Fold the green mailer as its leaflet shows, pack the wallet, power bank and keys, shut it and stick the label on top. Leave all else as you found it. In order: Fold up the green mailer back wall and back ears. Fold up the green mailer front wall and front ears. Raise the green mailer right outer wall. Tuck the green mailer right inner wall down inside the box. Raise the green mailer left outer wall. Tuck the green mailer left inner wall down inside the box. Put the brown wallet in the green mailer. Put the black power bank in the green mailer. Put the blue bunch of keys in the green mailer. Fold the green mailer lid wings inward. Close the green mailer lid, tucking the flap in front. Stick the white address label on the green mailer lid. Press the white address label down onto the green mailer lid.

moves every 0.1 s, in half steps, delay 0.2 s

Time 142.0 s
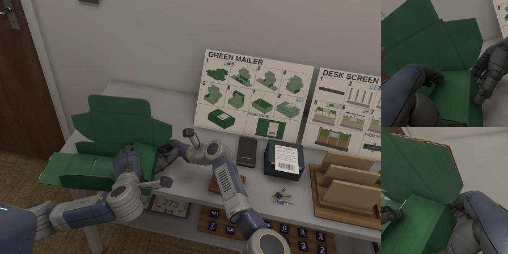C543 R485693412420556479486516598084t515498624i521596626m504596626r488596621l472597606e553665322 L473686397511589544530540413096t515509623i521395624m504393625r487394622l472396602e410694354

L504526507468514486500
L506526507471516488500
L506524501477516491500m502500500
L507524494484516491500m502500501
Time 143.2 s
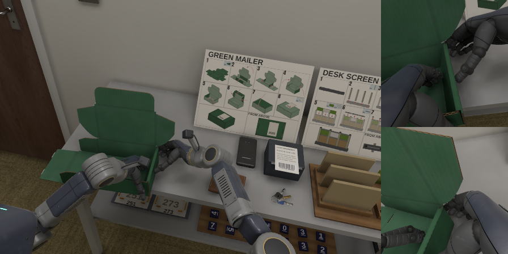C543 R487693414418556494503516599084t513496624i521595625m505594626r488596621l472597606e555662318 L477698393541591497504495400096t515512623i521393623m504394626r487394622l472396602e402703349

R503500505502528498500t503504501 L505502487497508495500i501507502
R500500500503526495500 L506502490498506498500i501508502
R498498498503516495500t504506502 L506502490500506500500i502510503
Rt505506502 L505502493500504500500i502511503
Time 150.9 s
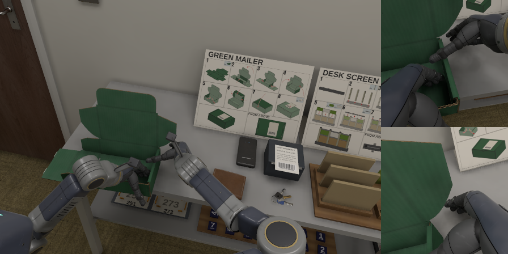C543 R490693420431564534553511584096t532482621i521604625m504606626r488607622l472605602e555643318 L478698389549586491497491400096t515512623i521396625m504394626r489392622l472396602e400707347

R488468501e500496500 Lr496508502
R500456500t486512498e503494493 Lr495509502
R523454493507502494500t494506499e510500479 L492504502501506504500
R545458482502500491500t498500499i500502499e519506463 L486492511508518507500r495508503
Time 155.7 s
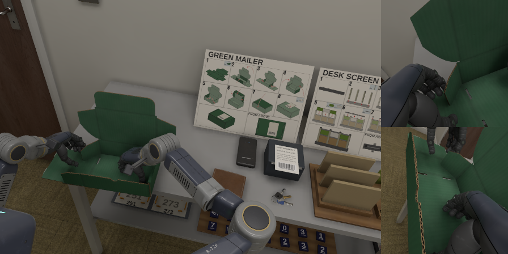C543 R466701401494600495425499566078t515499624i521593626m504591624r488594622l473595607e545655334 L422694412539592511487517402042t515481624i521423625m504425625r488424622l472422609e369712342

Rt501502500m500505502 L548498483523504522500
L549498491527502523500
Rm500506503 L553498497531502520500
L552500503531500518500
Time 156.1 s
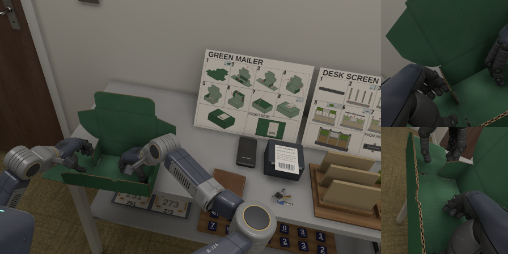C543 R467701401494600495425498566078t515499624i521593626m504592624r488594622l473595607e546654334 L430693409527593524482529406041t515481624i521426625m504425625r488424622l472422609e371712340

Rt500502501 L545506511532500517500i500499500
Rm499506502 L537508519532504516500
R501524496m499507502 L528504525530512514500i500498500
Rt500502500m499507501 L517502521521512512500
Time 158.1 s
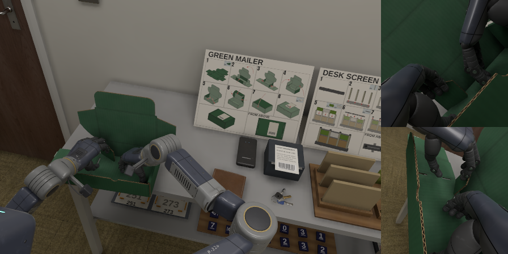C543 R467701401493600496425498566077t515501624i521593626m504593625r488594622l473595607e546655333 L438694413517583553455554429042t515481624i521425625m504424626r488424622l473422609e370716335

Rm499510501 L441504503492536502500m500501499
Rt501501500 L442504508495530497500
Rt501500500m500506501 L444500508496522491500t500501500i500499500m501500500r500499500l500499500
Rt501504500i500497500m500501500 L446490489497516484500m500499500
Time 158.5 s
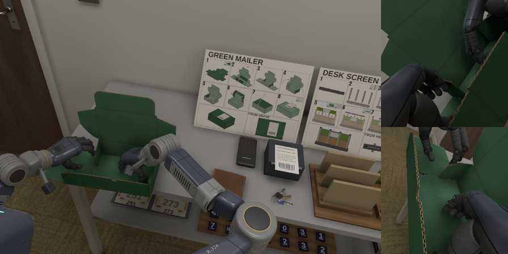C543 R467701401494600496425498566077t514501625i521593626m504592625r488594622l473595607e546655333 L425695412527586543437550441042t515481624i521425625m504424625r488424622l473422609e357714331

Rt501510500i500495500m500498500 L452482466498512482500t500502500i500499500
Ri500494500 L463480445499510484500i500499500r500499500l500499500
Rt500510501i500498500m500499501 L476480436497510484500
Rt500507501i500501500m500500501 L495484438492510483500
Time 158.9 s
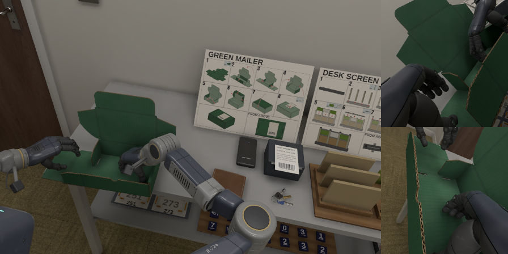C543 R466701401494600495425499566076t515500624i521589626m504592624r488594622l473595607e546654334 L414692408541583538436556447044t515483624i521424625m504423625r488423622l472421609e352715325

Rt500505501i500503500 L513488448489510480500t500499500r500501500l500501500
Rt500504500i500503500 L526494470489508478500t500494500i500503500m500501500e516514478
Rt500503500 L530498496491502477500t500498500i500502500e514510489
Ri500502500m500501501 L524500524496498482500t501493499i500504500m500502500r500501500l500501500
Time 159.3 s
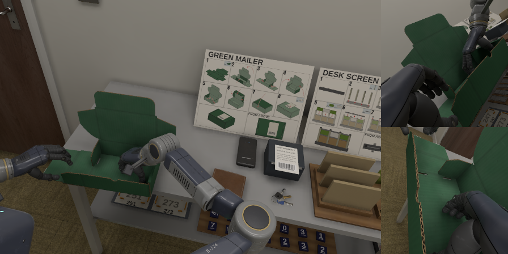C543 R466702401494600495425499566076t515500624i521590626m504592624r488594622l473595607e545654334 L415688395555577531441563449045t515483624i521423625m504423625r488423622l472421609e355719316

Rt500503501 L515500542499494488500t500502500i500499500m500501500
L517498550503494493500i500499500
Rt500502501m500501502 L526500545503498497500
L535500539502504500500t499502500
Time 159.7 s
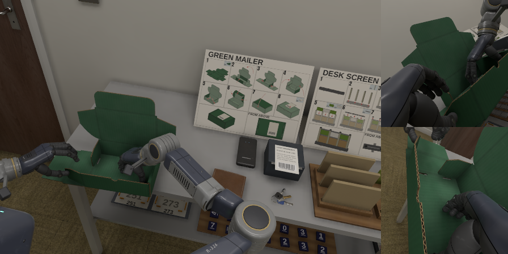C543 R466702401494600495425499566078t515499624i521592626m504592624r488594622l473595607e545654334 L420688401563571530450568446040t516480624i521426625m504425625r488424622l472422609e357720316

Ri500501500 L544500531498508502500
L552498523492512502500
Rt500503500 L554500515486514501500t499499500
Rt500505500i500499500 L552502505478514501500
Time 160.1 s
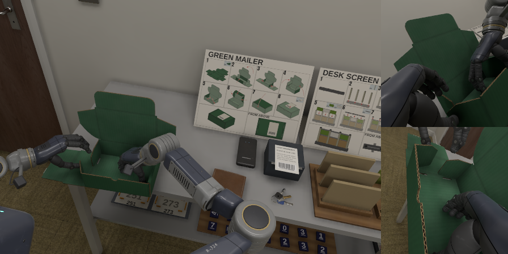C543 R466701401494600495425499566078t515499625i521593626m504591624r488594622l473595607e545654334 L429688409565572525447567448044t515484624i521425625m504425625r488424622l472422609e356715328

Rt500506500i500498500m500501501 L551504497471512500500t499497501
Rt500505500 L546504488467510501500e500472539
Rt500504501i500499500 L540504479466508501500e499474533
Rt500503501i500501500 L531500475469506501500t501498500
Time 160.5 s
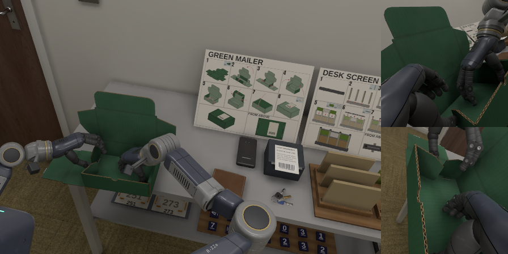C543 R466702401494600495425499566077t515500624i521591626m504592624r488594622l473595607e545654334 L439688409566575507442557442043t514483625i521425625m504425625r488424622l472422609e356710336

L519498475475502499500t502501500i500497500m500497500r500497500l500497500
L493498497490498494500t502502499
Rt500502500m500501502 L468498521506496489500t502503499i500497500m500497500r500497500l500497500
L448498532517494484500t502506499i500496500m500496500r500496500l500496500
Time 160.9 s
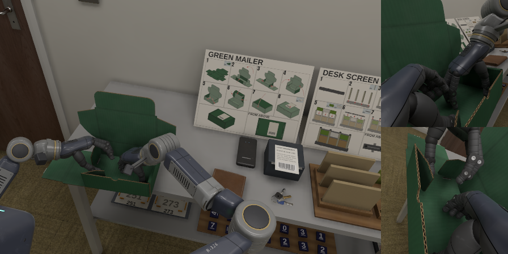C543 R466702401494600495425499566077t515500624i521592626m504592624r488594622l473595607e545654334 L444688403566574490440544434043t514481625i521424625m504424625r488423622l472421609e356706341

Ri500501500 L438498528522494481500t501507500
L436498514522494479500t501508500i500495500m500495500r500495500l501497500
L434498500522492477500t500504500i500497500l500497500
L439500483522492477500t499505500i500494500m500494500r500494500l500495500
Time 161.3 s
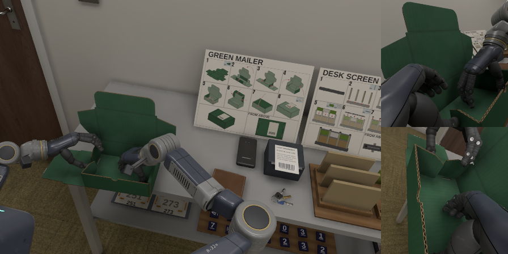C543 R466702401494600495425499566078t515499624i521592626m504592624r488594622l473595607e545654334 L433687409575566502449560438054t516488624i521419625m504419625r488419622l472417609e357711335

L442502468522494477500t499502500i500497500m500496500r500496500
L449510456522494479500t499505500i500494500m500494500r500494500l500495499
L460518449520494479500t500503500i500497500m500497500r500497500l501500500
L472530449520494479500t500506500i500494500m500494500r500494500l501497499
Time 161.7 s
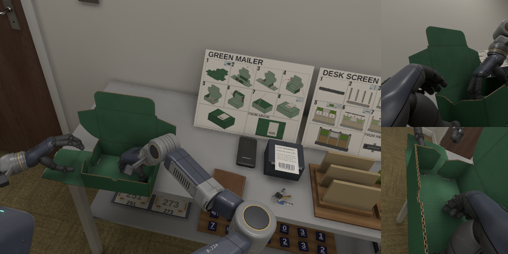C543 R466702401494600495425499566078t515499624i521593626m504592624r488594622l473595607e546654334 L420687405585550516464577447064t515492624i521414625m504414625r488413622l472411609e361720321

L480538455520494481500t500503500i500497500m500497500r500498500l500499500
L486544474519496482500t500507500i500494500m500494500r500494500l500495498
L492546493517496482500t500503500i500497500m501498500r500497500l499496499
L496538511515496484500t500506500i500494500m501494500r500494500l500493497
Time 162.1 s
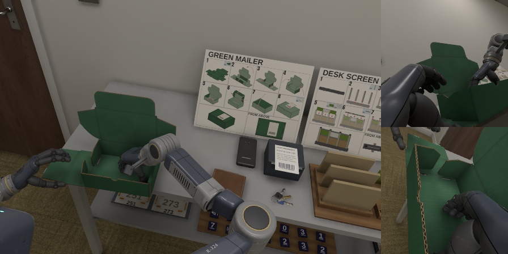C543 R466701401494600495425498566078t515499624i521593626m504592624r488594622l473595607e545654334 L414694395591531529481590460076t515498624i521408625m503407625r488407622l473408608e375727302

L498522521512496487500t500503500i500497500m500497500r500497500l500496498
L502504526510498490500t500507500i500495500m500493500r500494500l500495497
L502488526508498492500t500503500m500497500r500497500l500497499
L502468518505500493500t500505500i500496500m500495500r500495500l500497499
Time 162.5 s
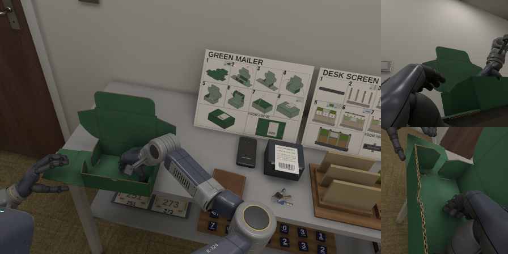C543 R466701401494600495425498566078t515499624i521593626m504592624r488594622l473595607e545655334 L413699398592520533491594468086t515504624i521402625m504403625r487402622l473402606e376727302

L502452508501500494500i500496499m500496500r500496500
L508442500498498492500l500498499e492498502
L514440499498494490500t500501500i500499500
L526444498495492489500
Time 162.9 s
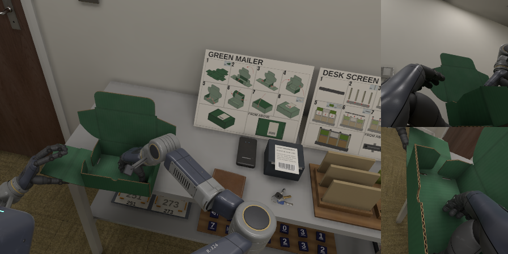C543 R466701401494600495425498566078t515499624i521593626m504591624r488594622l473595607e546655334 L414691402593514534497596471096t515511623i521397625m504397625r487396622l472399604e374727306

L539450500493492487500t501497501
L547460500491494486500t502494502
L545468500489494486500i500499500m500499500r500499500
L528464506490494492500t502494502l500499500
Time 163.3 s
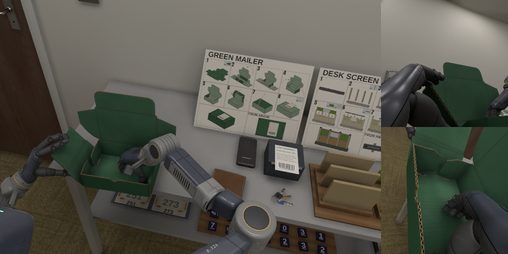C543 R466701401494600495425498566078t515499624i521593626m504591624r488594622l473595607e546654334 L420679402592507539506594467096t514515622i521396625m504396625r487396622l472397603e375727305

L513458514490498500500t502496501i500498499m500498500r500498500l500498499
L508454517489500505500
L510456518488498503500t502499500
L524468515488498503500t502500500
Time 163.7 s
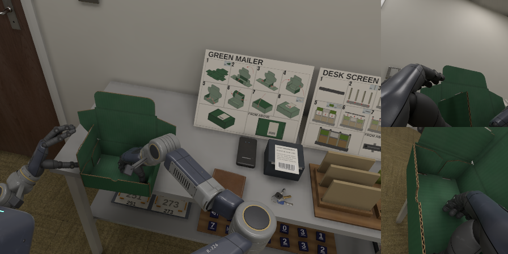C543 R466702401494600495425498566078t515499624i521593626m504591624r488594622l473595607e545654334 L425671404591507540510591460096t514510623i521397625m504395625r487394622l472397603e374727306

L537480512489498505500
L543498509489498505500t503500500e482492520
L546516506489500505500
L540528506489500505500
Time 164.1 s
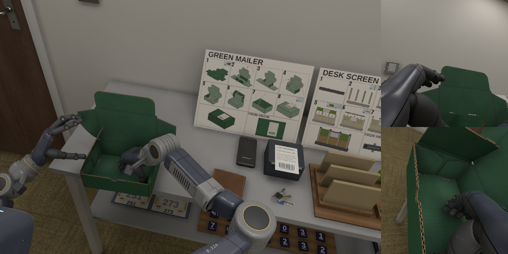C543 R466702401494600495425498566078t515499624i521593626m504591624r488594622l473595607e546654334 L431665407590515540508587451096t514511623i521398625m504394625r487393622l472395602e368724314

L532534505489500505500t502501499
L524534505488498503500t501501499
L515528505488498503500t501500500
L509516502t502499500
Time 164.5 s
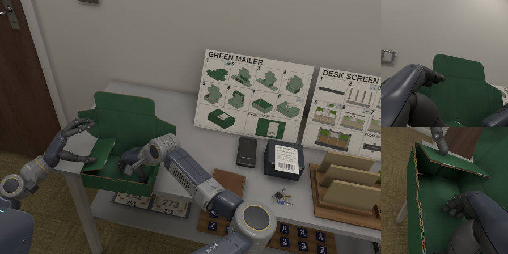C543 R466702401494600495425498566078t515499624i521593626m504591624r488594622l473595607e546655334 L437670408590520539505583445096t517509623i521398625m504394625r487393622l472395602e368724315

L502506502t502499501
Lt499500500
Lt497501500
Lt496501499
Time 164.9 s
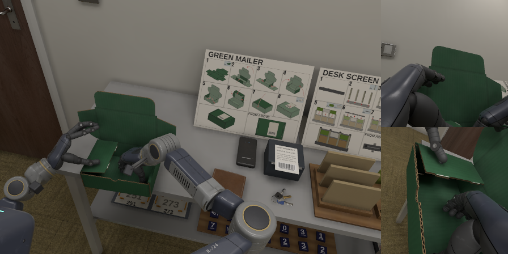C543 R466701401494600495425498566078t515499624i521593626m504591624r488594622l473595607e545654334 L439673409590523538504581441094t520505624i521398625m504394625r487393622l472395602e368724314

Lt495502499
Lt495502499
R503506495m500502501 Lt495502500
R503484495496498499500t500501500i500501500 Lt495502500
R502456498497494503500t500497500i500503500m500504501r500503500l500502499 Lt495502499
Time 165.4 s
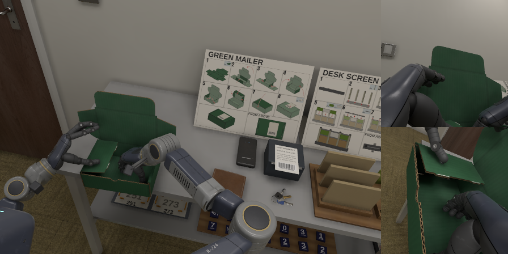C543 R466701401494600495425498566078t515499624i521593626m504592624r488594622l473595607e545654334 L439673409590523538505581441094t518505624i521398625m504394625r487393622l472395602e368724314

R499428496499486506500t500498500i500502500m500501500r500501500l500501500 Lt495502499
R497420495502480510500t500494500i500505500m500505500r500505500l500504498e497486503
R495426497505478513500t500498500i500502500m500501500r500501500l500501499e495492505
R484444500503478512500t500494500i500506500m500506500r500506500l500505498e487498515 L500502500494494501500e500500498
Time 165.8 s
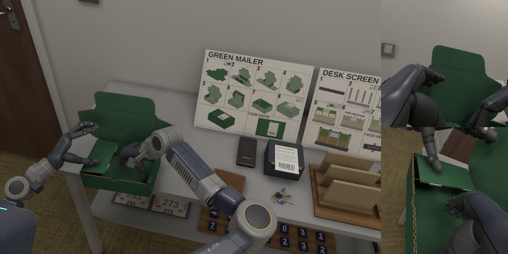C543 R467693401492599493422498562082t515499624i521595626m504595625r488596622l472596606e545653334 L439673409590523538505581441094t516505624i521398625m504394625r487393622l472395602e368724314

R471464500500480508500t500498500i500502500m500502500r500502500l499504498 L498504502486486503500
R469488501499486504500t500495499i500505499m500507500r500506500l499506497 L497504503484482501500t498502500
R476512501t500498500i500501500m500503500r500503500 L494502501484480501500
R486526501t501495499i500507498m500506500r500506500l499506497 L496504501484480501500t499502499
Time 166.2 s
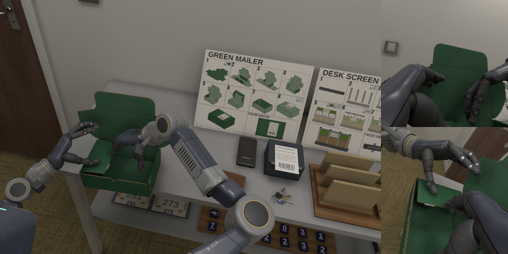C543 R462680401485599493413490548092t515493624i521600626m504600625r488601622l473598606e542652338 L439674410587526543508577437094t515505624i521398625m504394625r487393622l472395602e369725313

R494532499l499506497 L496504501482480502500t499503499
R498526498 L480498502476484503500
R500518498498500500500 L456490505469486501500t500504500
R500510500498500498500 L436498506465488497500t501505500
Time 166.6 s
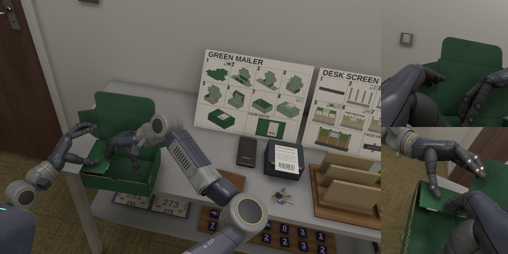C543 R460685401485599493412490547096t515489623i521605625m504605625r488606622l472603603e541655338 L438675410580532550516569430094t514505624i521398625m504394625r487393622l472395602e374726311

R500508500498500498500 L429516503463490498500t501505500
R500508500498500498500 L445538502463490498500
R500508498498500498500 L470554502463490500500
R500510498498500498500 L492556502463494500500
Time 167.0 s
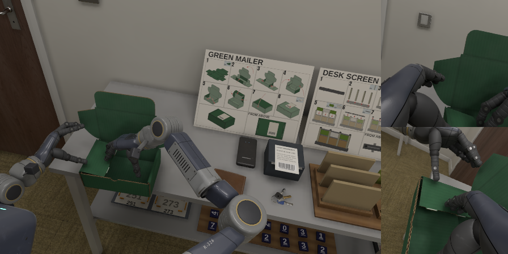C543 R460688401485598491412491547096t515488623i521606624m504607625r488607622l472605602e541656339 L426676411576544547523549416096t514511623i521398625m504394625r487394622l472395602e374725315

R498512498498498498500e495498505 L505544503463496498500
R496514499498498498500 L505530505461496498500
R494516499498500498500 L503520505461498500500e480476558
R492520500498500498500 L502516508461498500500
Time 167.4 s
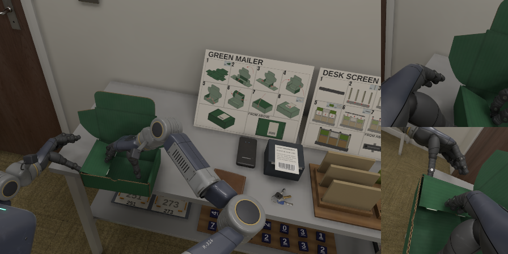C543 R460690401486598490412492546096t515488623i521606624m504607625r488607622l472605602e540656339 L422688412575555537529523407096t515512623i521398625m504394625r487394622l472395602e374724318

R490520500498500498500 L503516512463498500500
R490522500498500498500m500499500 L504512520471498500500t502499500
R490522500498498498500 L506506525484500499500
R488522501498498498500 L504502530494500499500t503499501
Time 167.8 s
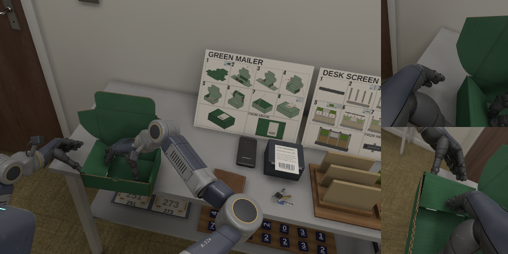C543 R458694402486598488412493546096t515488623i521606624m504607625r488607622l472605602e539658340 L422692413575563521530495405096t514513622i521398625m504394625r487394622l472395602e370719330

R486524501498500498500 L505500532t503499501
R482522502498500498500 L505498532
R480520502498500498500 L506500529t503499499
R476512501498500498500 L507500523500498500500
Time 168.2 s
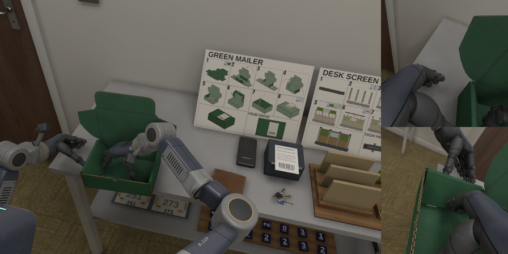C543 R456698402487598486411494546096t515488623i521606624m504606625r488607622l472605602e537660342 L423693420575564516530488405096t514512623i521398625m504394625r487394622l472395602e370715337

R470504502e478492519 L507500515t503499500
R467498501500498498500i502505498 L510500508
R467494499i502509497 L513502503t503497502
R467492497i503512496m501506499 L516504499t507496502
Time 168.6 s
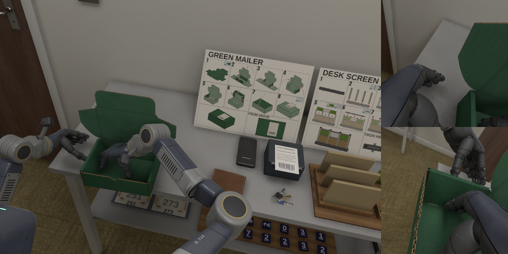C543 R452701403487598485412495547096t515488623i519599626m504604625r488607622l472605602e534660344 L424693425575564515530487406096t510513621i521398625m504394625r487394622l472395602e370712340

R473490498i503515495m502508499 L518502496t512498502
R479488496i504516495m502510499 Lt516498502
R487488497i503514495m502510498 L511500495t517498502
R493500495500496498500i503514495m503511498 L508504492t518498502
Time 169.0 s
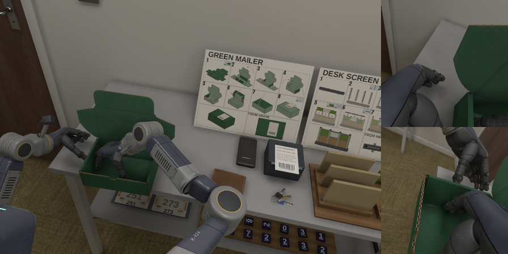C543 R447700404488598485412497547096t515488623i520601626m503601626r488607622l472605602e531659346 L425693426575564515529487405096t507512622i521398625m504394625r487394622l472395602e370712341

R503520493497496495500i503515494m503511497 L504510489t518499501
R503522493497496495500i503514494m503510497 L504510491t518500501
R499514494 Lt516502500
hold
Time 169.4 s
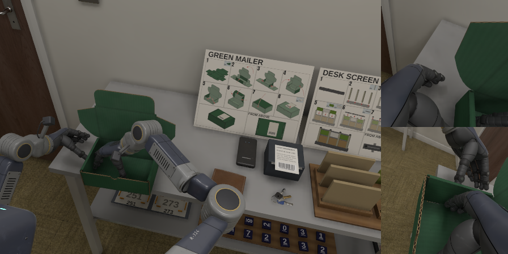C543 R448701404490598484412499547096t516488623i521606624m504607625r488607622l472605602e531659347 L424693425575564515529487405096t511509624i521398625m504394625r487394622l472395602e370712340

Ri501508497m501503500 Lt513504499
Ri501506497 Lt514504499
R493510495497498495500m500502501 L507496492t514505499
R493510495494498493500m500502501 L502492489
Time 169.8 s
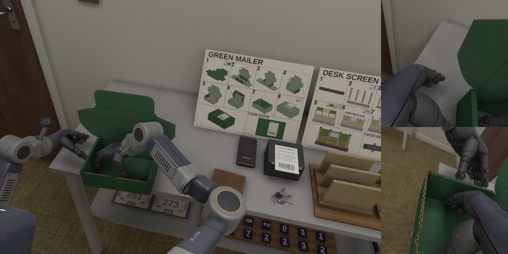C543 R449701404490598484412498547096t516488623i522609623m505610624r488607622l472605602e531660346 L423694425575564515530488405096t514509624i521397625m504394625r487394622l472395602e370713340

R495512495i500504498m500501501 L495482487t514506498
Ri500502500 L489472488t512507497
Ri499499501m499500502 L492464490t509508497
Ri499496502 L499464488500496500500t506506498
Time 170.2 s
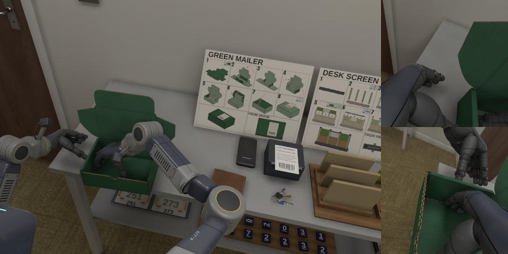C543 R449701404490598484412499547096t516488623i522608622m505609624r488607622l472605602e531659346 L423692424575564515530488405096t518509624i521397625m504394625r487394622l472395602e370713340

Ri499494502m499498502 L509476486t495500500
Ri499497501m499497502 L519488486t489497501e501494506
Ri499500500 L520504487t489496501
Ri500502500m499496502 L514514491
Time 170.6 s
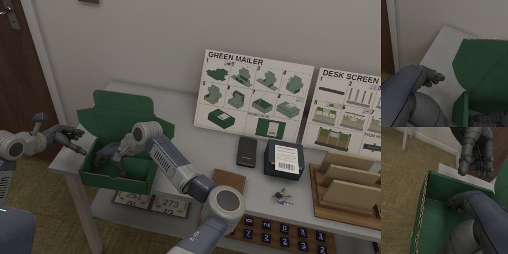C543 R448701404490598484412499547096t516488623i521605624m505610625r488607622l472605602e531659346 L423686421575564517532488406096t527516622i521397625m504394625r487394622l472395602e369711343

L509524494
R499514496m498495502 L502528500
L500532500t496499501
Rm499494502 L498536500t493497501
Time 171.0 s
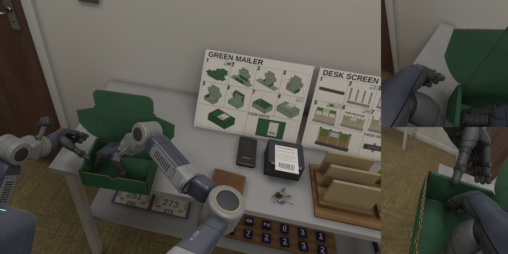C543 R448701404490598484411499546096t516488623i521606624m505609625r488607622l472605602e531659347 L426688419575564517532488406096t518513622i521397625m504394625r487394622l472395602e370712341

L498536500t489495501
Rm499494501 L498538500t484494502
Rm499493501 L498536500t480492502
L498536500t476491503
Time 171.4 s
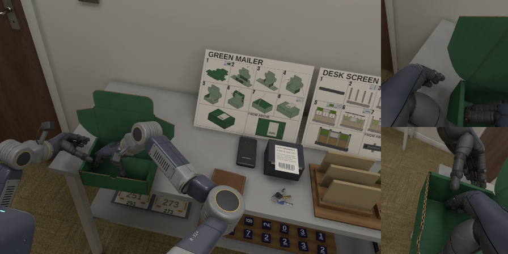C543 R448701403490598484411498546096t516488623i521606624m504609625r488607622l472605602e530659347 L426692419576563517532487406096t530517621i521397625m504394625r487394622l472395602e371714338

Rm500492502 L498538502t471488503
L500542502t470487504
Rm500491502 L500544500t464483504
L500548500t462482505
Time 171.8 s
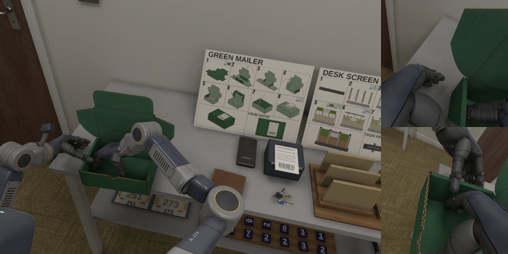C543 R448701403490598484411499546096t516488623i521606624m504609624r488607622l472605602e530659347 L426694419576562516532485406096t537520619i521397625m504394625r487394622l472395602e371715336

Rm500490503 L500548502t458480504
Lt459478506
Rm500489503 Lt455475506
Lt456475506
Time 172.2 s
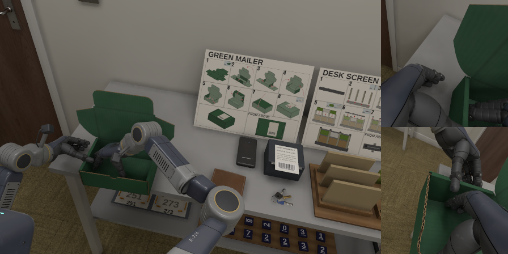C543 R448701403490598484411499546096t516488623i521606624m503609625r488607622l472605602e530659347 L426695419577562515532484407096t541522617i521397625m504394625r487394622l472395602e371716336

Rm501489502 Lt454473506
Rm501488502 L507526503t454472506
L511502504t455472505
L513484505t458472504
Rm501488502 L511474504
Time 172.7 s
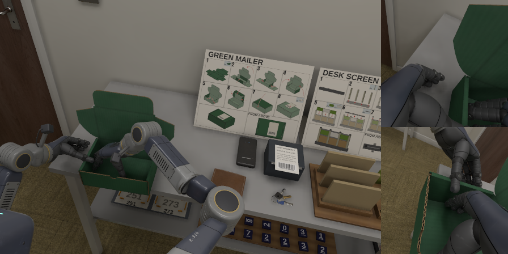C543 R448701403490598484411498546096t516488623i521606624m503608625r488607622l472605602e530659347 L426695418577562515531483407096t538518620i521396625m504394625r487394622l472395602e371715336

R505516495m500487503 L502468502t474479499e494484518
R509516494t499500500 L490466500t483483499
R526518505 L468468493t489488499
R542518522m499485503e497496503 L445478481t493494499
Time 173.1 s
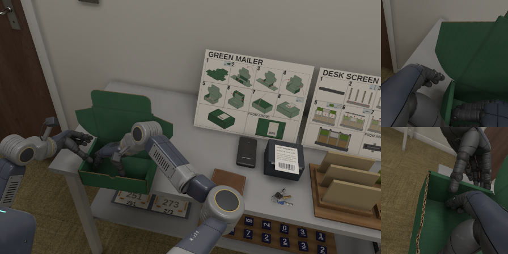C543 R448701404490598484411498546096t516488623i521606624m505608625r488607622l472605602e530659347 L430688418575564515532485406092t504502624i521396625m504394625r487394622l472395602e372711343

R557516535m498484502 L429486475t495499499
R562516542m497484502 L429490473504504499500t508510500i500499500m500501500r500501500l500501501
R565516545m495485502 L438486479508508500500t516516500
R565516547m494487502 L450480484513514503500t515513500i500501500m500502500r500502500l500502501
